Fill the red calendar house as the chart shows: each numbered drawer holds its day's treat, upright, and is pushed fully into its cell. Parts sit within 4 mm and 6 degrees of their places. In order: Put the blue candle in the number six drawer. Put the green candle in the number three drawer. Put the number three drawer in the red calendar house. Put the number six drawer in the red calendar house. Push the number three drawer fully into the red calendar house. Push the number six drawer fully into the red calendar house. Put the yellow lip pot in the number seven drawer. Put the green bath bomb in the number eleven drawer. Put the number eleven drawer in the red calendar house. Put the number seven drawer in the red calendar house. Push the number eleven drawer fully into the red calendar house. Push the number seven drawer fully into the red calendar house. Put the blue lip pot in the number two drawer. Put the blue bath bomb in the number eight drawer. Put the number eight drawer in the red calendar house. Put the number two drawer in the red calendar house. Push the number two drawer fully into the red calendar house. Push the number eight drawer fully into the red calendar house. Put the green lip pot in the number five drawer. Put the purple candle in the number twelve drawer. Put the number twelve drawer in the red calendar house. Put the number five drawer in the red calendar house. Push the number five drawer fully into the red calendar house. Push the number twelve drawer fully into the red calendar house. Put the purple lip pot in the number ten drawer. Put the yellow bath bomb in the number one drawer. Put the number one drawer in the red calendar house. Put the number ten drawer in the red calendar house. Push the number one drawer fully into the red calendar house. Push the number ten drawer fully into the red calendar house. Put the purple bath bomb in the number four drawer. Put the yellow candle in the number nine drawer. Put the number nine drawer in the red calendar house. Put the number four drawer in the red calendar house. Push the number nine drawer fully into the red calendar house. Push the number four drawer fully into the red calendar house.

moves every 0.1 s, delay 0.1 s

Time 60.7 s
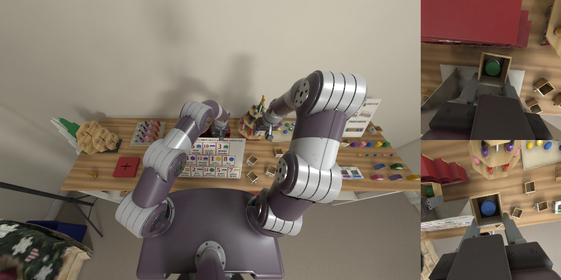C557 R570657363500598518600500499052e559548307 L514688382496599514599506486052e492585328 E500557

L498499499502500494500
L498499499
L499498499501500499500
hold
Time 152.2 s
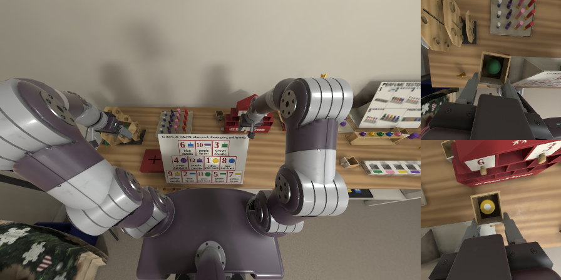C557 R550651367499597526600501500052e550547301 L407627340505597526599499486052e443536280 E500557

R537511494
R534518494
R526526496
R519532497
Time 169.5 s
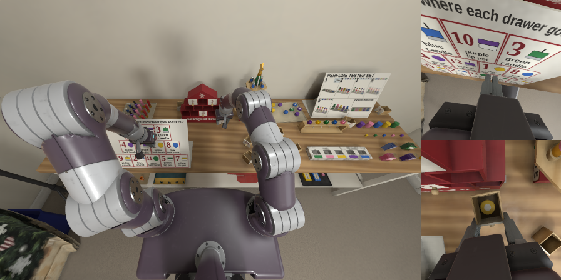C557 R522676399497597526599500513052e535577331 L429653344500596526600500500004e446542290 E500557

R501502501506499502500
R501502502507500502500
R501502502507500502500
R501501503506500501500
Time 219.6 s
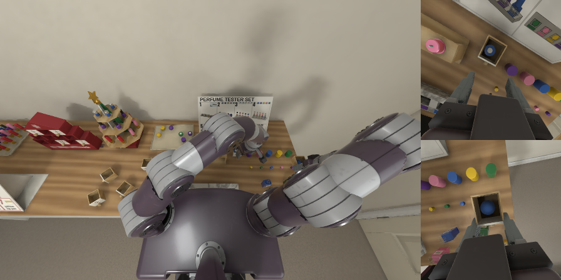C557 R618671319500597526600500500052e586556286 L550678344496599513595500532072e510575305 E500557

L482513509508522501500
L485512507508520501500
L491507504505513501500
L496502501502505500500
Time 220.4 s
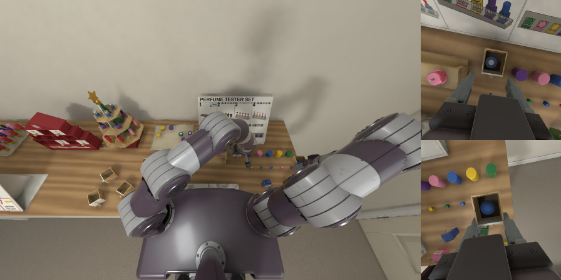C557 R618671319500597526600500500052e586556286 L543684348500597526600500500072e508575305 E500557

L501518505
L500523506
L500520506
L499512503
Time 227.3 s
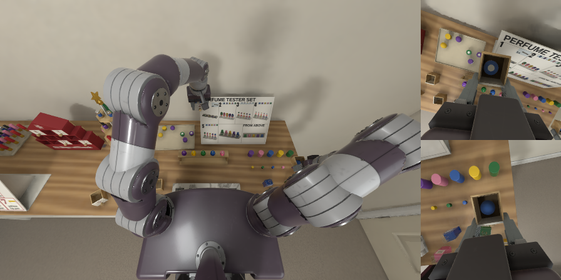C557 R618672319500597526600500500052e587556286 L489624381496597526599500514052e470545304 E500557

B492528500
B491533499
B490538499
B489543500
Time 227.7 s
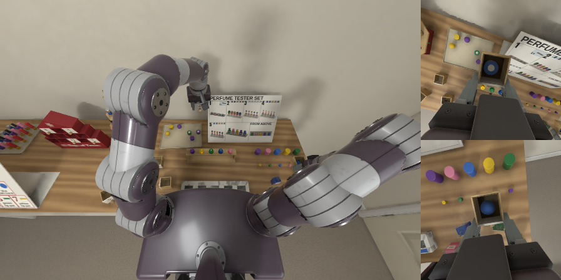C557 R618672319500597526600500500052e588556286 L489624381496597526599500514052e471545305 E500557

B487548500
B487551500
B486555499
B485558499
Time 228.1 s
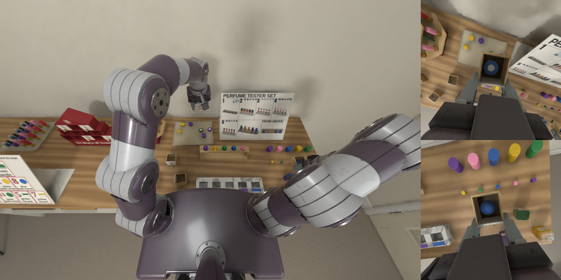C557 R618672319500597526600500500052e589556287 L489624381496597526599500514052e472545305 E500557

B483562499
B483565500
B482567500
B482570500
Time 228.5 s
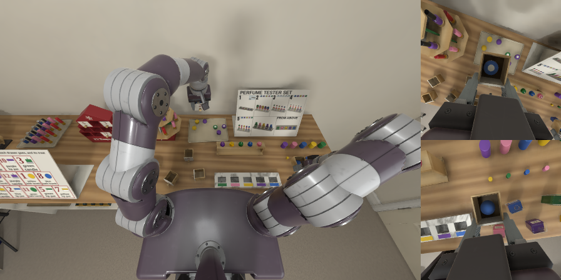C557 R618672319500597526600500500052e590557287 L489624381496596526599500514052e473545305 E500557

B481571499
B481572499
B481574499
B481575500
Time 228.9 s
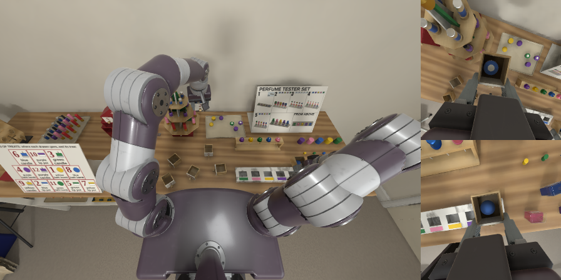C557 R618672319500597526600500500052e591557287 L489624381496597526599500514052e474545305 E500557

B480576500
B480576499
B481574499
B480574499
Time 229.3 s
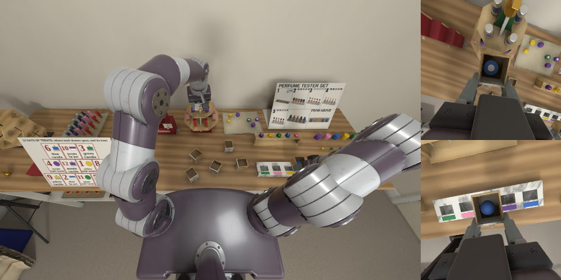C557 R619672319500597526600500500052e591557287 L489624381496597526599500514052e474545305 E500557

B481572500
B482570500
B482568499
B482566499
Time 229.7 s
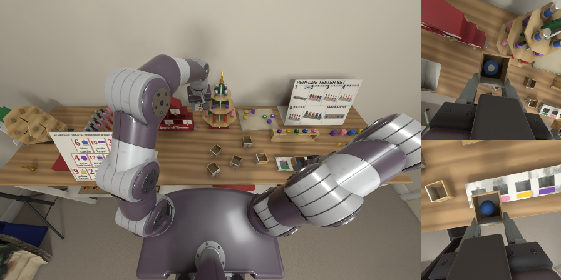C557 R619672319500597526600500500052e591557287 L489624381496597526599500514052e474545305 E500557

B483563500
B484561500
B485557499
B486554499
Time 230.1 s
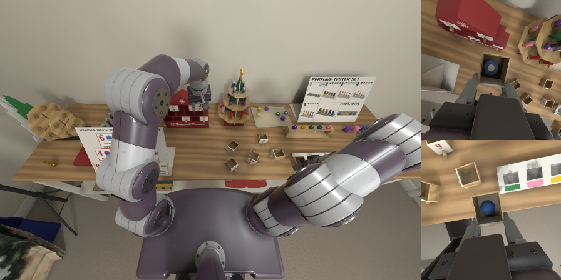C557 R619672319500597526600500500052e590557287 L489624381496597526599500514052e473545305 E500557

B487549500
B488545500
B489541500
B491536499
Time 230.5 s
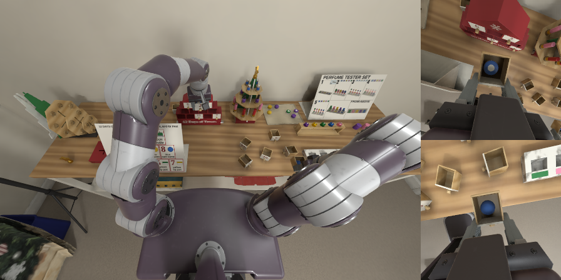C557 R619672319500597526600500500052e590557287 L490624381496597526599500514052e472545305 E500557

B492531499
B493526500
B494522500
B496516500
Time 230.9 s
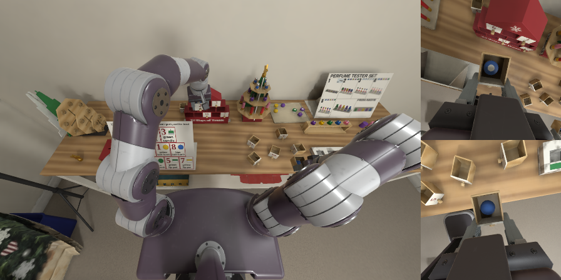C557 R619672319500597526600500500052e589557286 L490624381496597526599500514052e471545305 E500557

B498510500
B499505500
hold
hold
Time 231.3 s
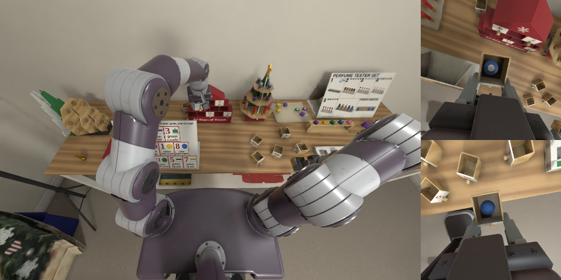C557 R619672319500597526600500500052e588557286 L490624381496597526599500514052e470545304 E500557

hold
hold
hold
L498511503
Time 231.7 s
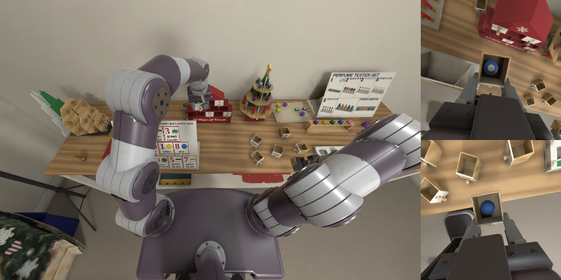C557 R618672319500597526600500500052e587557286 L489624381496597526599500514052e470545304 E500557

L499524507
L499531509
L498532510
L498533510
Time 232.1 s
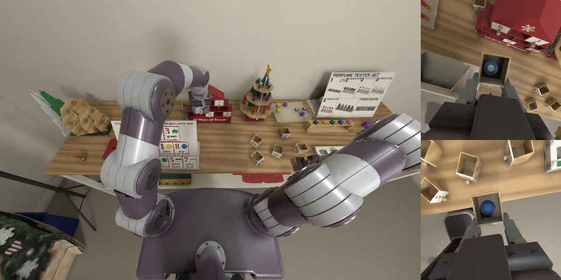C557 R619672319500597526600500500052e587557286 L489634384496597525599500514052e471549309 E500557

L498532510
L499532510
L499533510
L499533510
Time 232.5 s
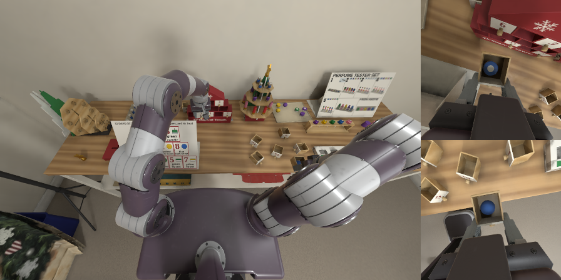C557 R618672319500597526600500500052e587557286 L489649389496597525599500514052e473556316 E500557

L498532510501499500500
L498532510
L498533511
L499533510
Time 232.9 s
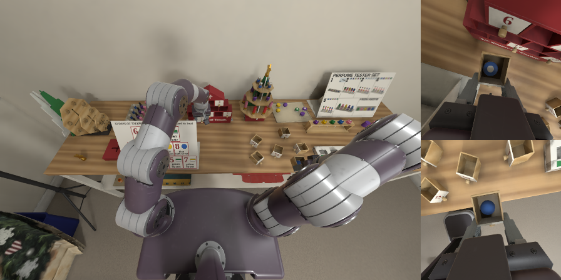C557 R618672319500597526600500500052e587557286 L489663393496597525599501515052e474565324 E500557

L499531509
L499525509
L499517511
L500508507
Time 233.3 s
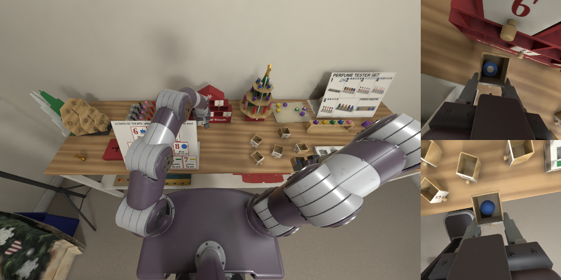C557 R618672319500597526600500500052e587557286 L488675398496597525599501515052e475576330 E500557

hold
hold
hold
hold
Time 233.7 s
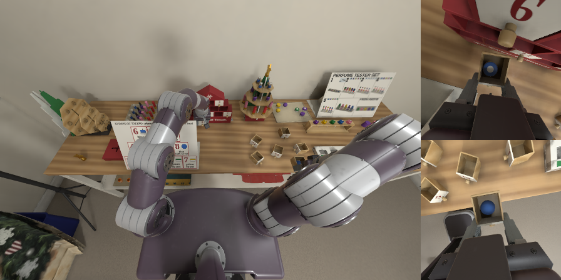C557 R618672319500597526600500500052e587557286 L489676399496596526599500515052e476578331 E500557

hold
hold
hold
L499498499
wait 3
L499498499497500502500
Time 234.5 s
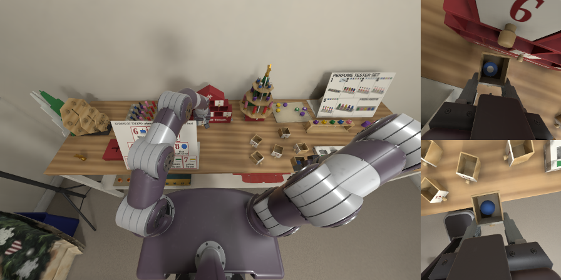C557 R618672319500597526600500500052e587557286 L489676399496596526599500515052e476578331 E500557

L499498500495500504500
L500498500494500505500
L500498500495500505500
L500498500497500503500
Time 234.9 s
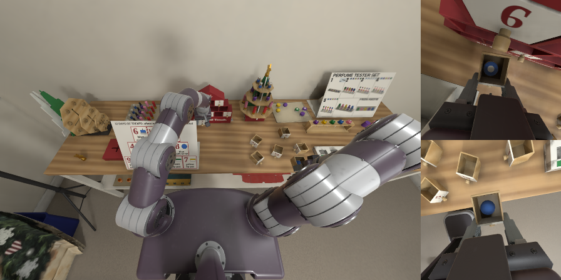C557 R618672319500597526600500500052e587557286 L489676399491598520599506515052e477581332 E500557

hold
L499499499502500498500
L498499498503500497500
L498499498504500496500
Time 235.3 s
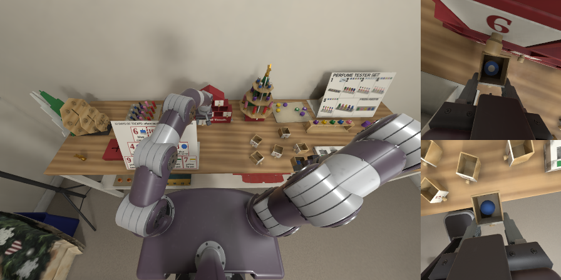C557 R618672319500597526600500500052e587557286 L489676400489598517599509515052e478582333 E500557

L498500498504500496500
L499500498504500496500
L499499498504500497500
L499499498503500498500
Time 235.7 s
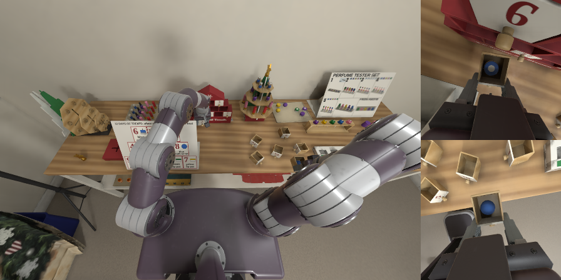C557 R618672319500597526600500500052e587557286 L489676399495597524599502515052e476579332 E500557

hold
hold
L499499500
hold
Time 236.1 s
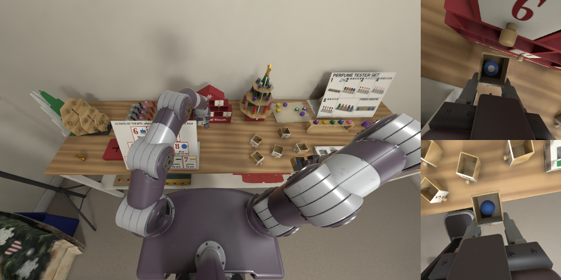C557 R618672319500597526600500500052e587557286 L489676399496596526599500515052e475578331 E500557

hold
hold
L499499499498500502500
L499498500497500504500
L500498500496500505500
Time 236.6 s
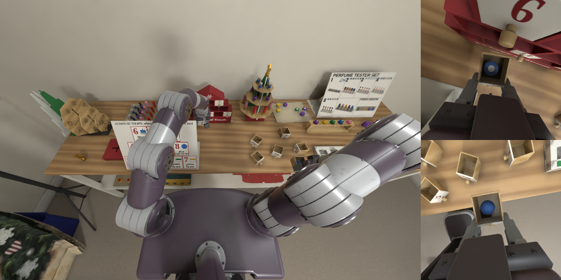C557 R618672319500597526600500500052e587557286 L489676399495597525599501515052e476578331 E500557

L500498500496500504500
L500499500496500504500
L500499500496500504500
hold
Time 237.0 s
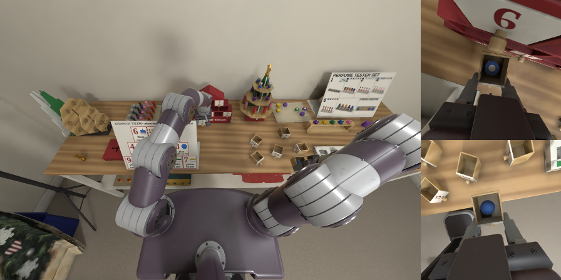C557 R618672319500597526600500500052e587557286 L489676399489598519599508515052e478582333 E500557

hold
L499499498502500499500
L498499498504500497500
L498499498504500495500
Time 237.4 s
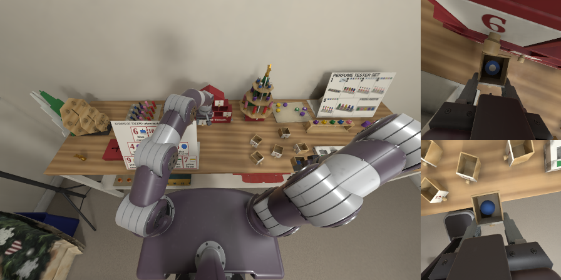C557 R618672319500597526600500500052e587557285 L489676399487598518598510514052e478583333 E500557

L498500498504500495500
L498500499505500495500
L498500498504500496500
L499499498
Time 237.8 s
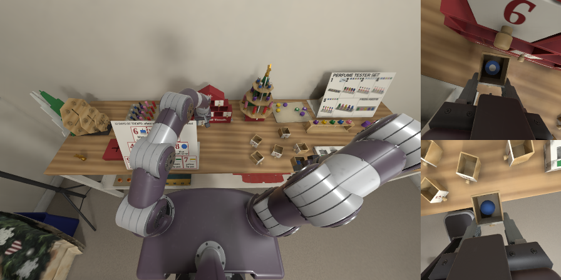C557 R618672319500597526600500500052e587557286 L489676399493597523599504515052e476579332 E500557

L499499499501500499500
hold
L499499499
hold
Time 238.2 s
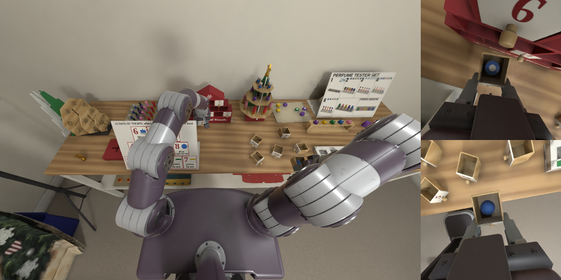C557 R618672319500597526600500500052e587557286 L488676399496596526599500515052e475578331 E500557

hold
L498500500504499501500
L497502501508499501500
L497502503509500501500
L497502503508500501500
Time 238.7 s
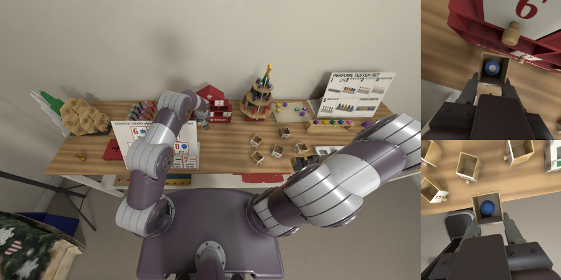C557 R618672319500597526600500500052e587557286 L488677400495594532599500516052e476578330 E500557

L498500505
L500499507
hold
hold
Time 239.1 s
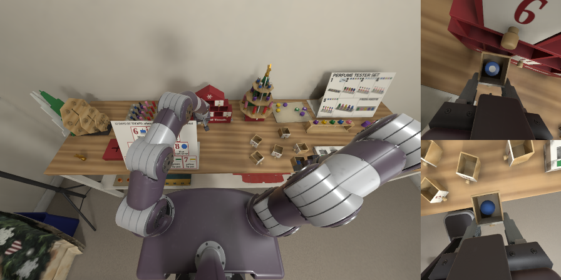C557 R618672319500597526600500500052e587557286 L488678402494593537599500516052e476578330 E500557

L500500500
L502502500500501500500
L501502501498503499500
L499499502496505499500
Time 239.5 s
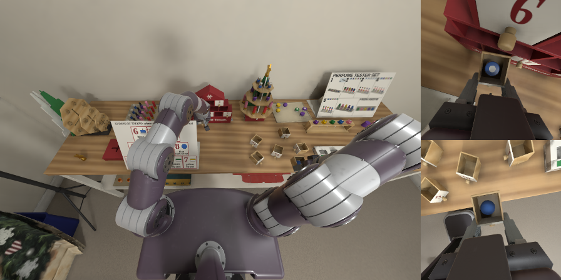C557 R618672319500597526600500500052e587557286 L488679403494593537599500515052e476579331 E500557

L497497503494507499500
L496496504493509499500
L495496505494508499500
L496496505496505500500
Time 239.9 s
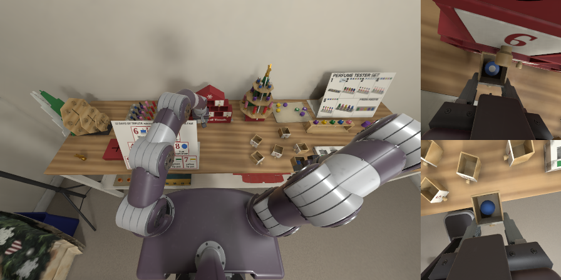C557 R619672319500597526600500500052e587557286 L487677405499596529600500505052e475581333 E500557

L497496503
L498497501500501500500
hold
hold
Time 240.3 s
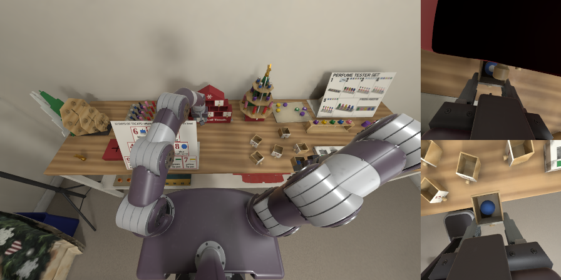C557 R618672319500597526600500500052e587557285 L486677406500596526600500501052e473582334 E500557

L499498504
L499498510
L498498514
L498498513
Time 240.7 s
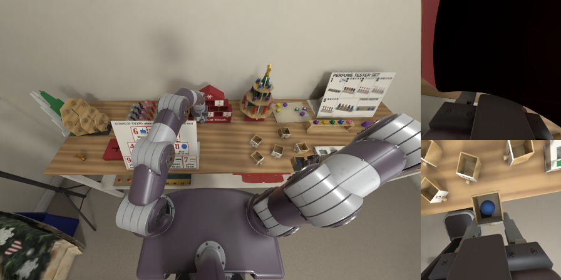C557 R618672319500597526600500500052e587557286 L486677408500597526600500501052e473584335 E500557

L499498508501500500500
L499499506500500500515
L499499505500500500510
hold
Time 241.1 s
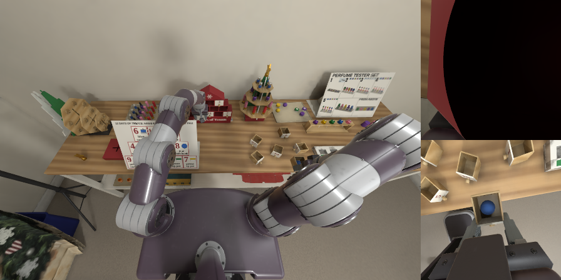C557 R618672319500597526600500500052e587557287 L486676412500596529600500501065e473586337 E500557

hold
L499501495
L499501484
L499501474
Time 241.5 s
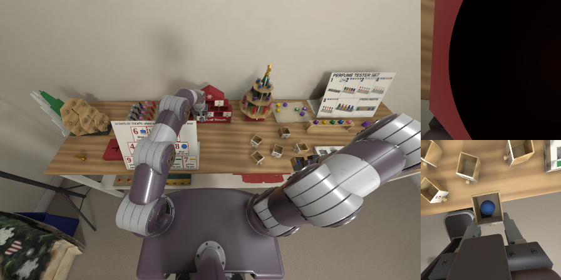C557 R619672319500597526600500500052e587557286 L486676411499596528600500502062e473586336 E500557

L499506477504499500500
L499511485507500500500
L499509492506500500500
hold
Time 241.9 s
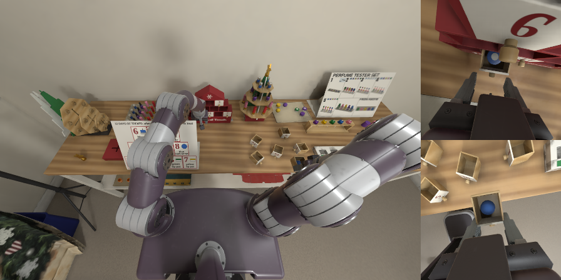C557 R618672319500597526600500500052e587557286 L486680403499594534600500502062e473580333 E500557

hold
hold
L499499499500500500460
L499499499500500500460
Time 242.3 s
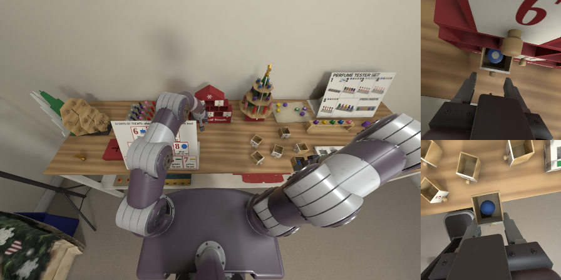C557 R618672319500597526600500500052e587557286 L486680403499594535600500502062e474580332 E500557

L499499499500500499460
L499499499500500499478
hold
hold
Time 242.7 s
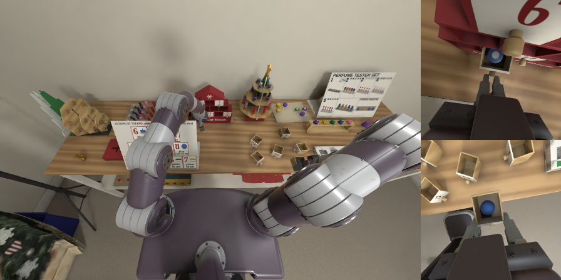C557 R619672319500597526600500500052e587557286 L486680403500594535600499502011e473580332 E500557

L499499502
L499499507500500500496
L499499511
L499499513
L499499513
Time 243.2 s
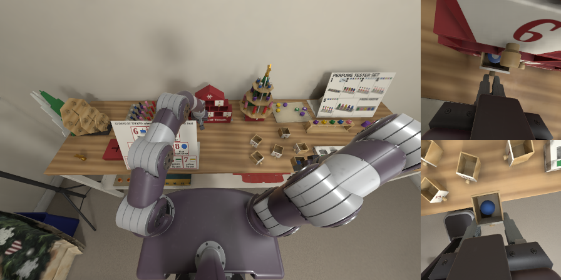C557 R618672319500597526600500500052e587557286 L486680406500594534600500502011e473582333 E500557

L499500513
L499500510
L499500505
hold
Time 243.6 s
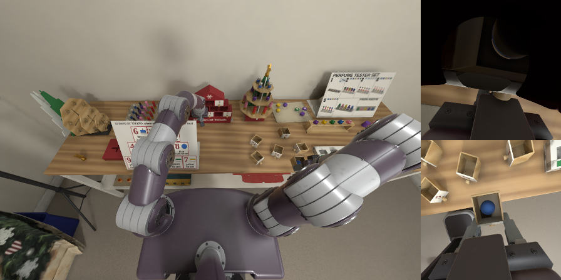C557 R618672319500597526600500500052e587557286 L486680411500594535600500502011e473585335 E500557

hold
hold
R491493508 L500502496499500500500
R483488518500499500500 L500503492499501500500
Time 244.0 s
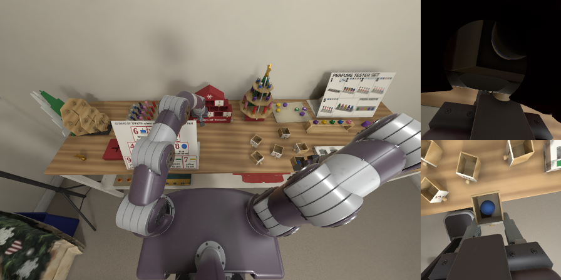C557 R618672319500597526600500500052e587557286 L486680411500594535600500502011e473586336 E500557

R477487524 L499503492
R475489526501498500500 L499503493
R473490528
R473491528501498501500
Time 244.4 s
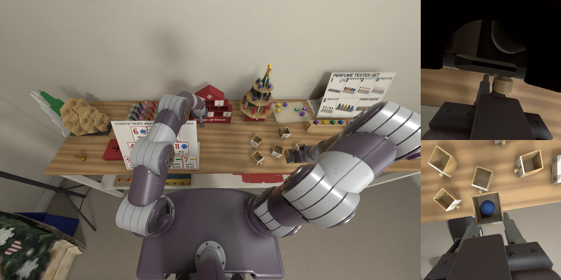C557 R609668329500597526600499502052e581553290 L486680410500593536600500501011e473584335 E500557

R473491529500498501500 L499502496498500500500
R473491529500498501500
R473490529
R473490529501498500500
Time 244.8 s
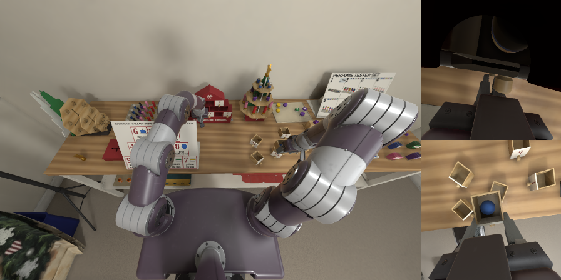C557 R600665340499597525600500504052e575551296 L486680409500594535600500501011e473584335 E500557

R473491529
R472491528501498501500
R471492527
R470492527
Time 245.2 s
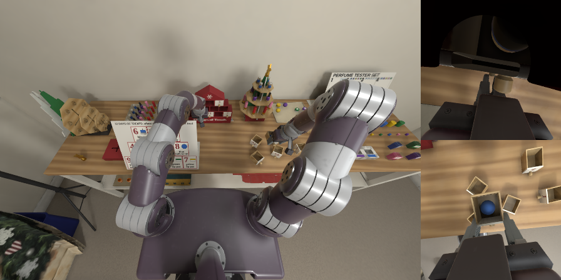C557 R587661354499597525600500506052e569549301 L486680409500594535600500501011e473584335 E500557

R470494526501498500500
R469494525
R468496524
R467496523500498501500
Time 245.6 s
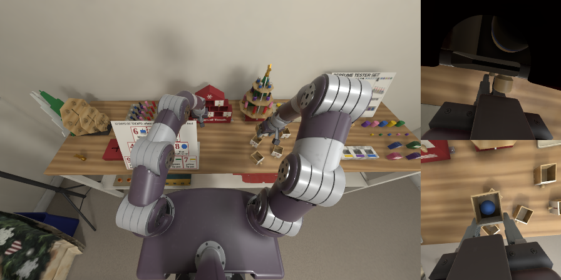C557 R575659365499597526600499508052e563550306 L486680409500594535600500501011e473584335 E500557

R466497522
R466498521
R465499521501499500500
R465499520501498500500
